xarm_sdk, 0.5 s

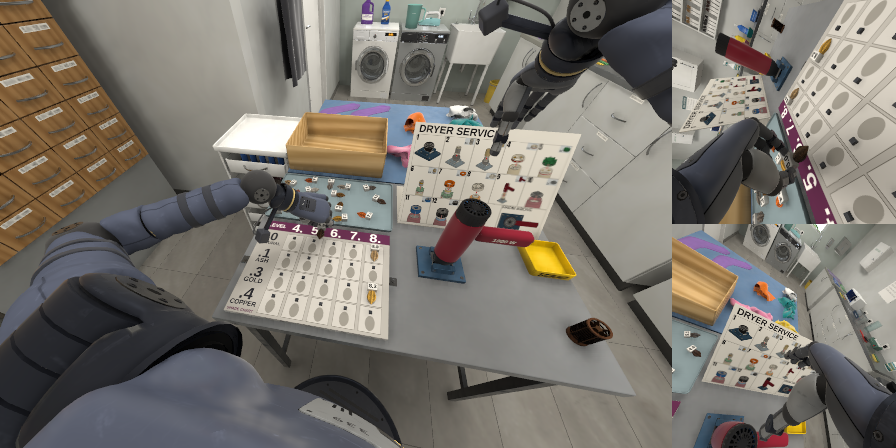R 622 -47 342, 0 0 -100, 100 0 0, 96, tips 15 -12 123, 21 106 124, 4 106 125, -13 107 122, -28 104 102. L 476 269 62, 40 8 -91, -32 94 -6, 10, tips 15 -30 124, 16 -64 125, 6 -45 63, -10 -42 56, -22 -42 50. Base. Head 27 49. Camera 119 37 549, 58 30 -75, 46 -89 0
right.set_servo_cartesian([621.5, -46.9, 341.6, -180.0, 0.0, 90.0])
right.set_gripper_position(850)
right.move_thumb(15.0, -12.0, 123.1)
right.move_index(21.1, 105.6, 124.2)
right.move_middle(4.0, 106.3, 125.3)
right.move_ring(-12.5, 106.7, 121.6)
right.move_little(-28.2, 104.4, 102.2)
left.set_servo_cartesian([475.9, 269.5, 61.7, -176.2, 24.0, -159.5])
left.set_gripper_position(85)
left.move_thumb(15.2, -29.8, 123.9)
left.move_index(15.6, -63.9, 125.2)
left.move_middle(6.4, -44.8, 62.6)
left.move_ring(-9.9, -42.3, 55.8)
left.move_little(-22.0, -41.8, 50.5)
base.move(0.0, 0.0, 0.0)
head.move(27.5, 48.8)

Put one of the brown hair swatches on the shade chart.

right.set_servo_cartesian([622.1, -47.3, 341.2, -180.0, 0.0, 90.0])
left.set_servo_cartesian([443.7, 280.1, 42.7, -176.2, 23.9, -160.2])
left.set_gripper_position(0)
left.move_thumb(16.1, -40.2, 121.1)
left.move_index(17.1, -53.1, 122.3)
left.move_middle(6.4, -44.3, 62.9)
left.move_ring(-10.0, -42.5, 55.7)
left.move_little(-21.5, -41.5, 50.8)
base.move(-0.1, 0.0, 0.0)
head.move(27.5, 48.7)
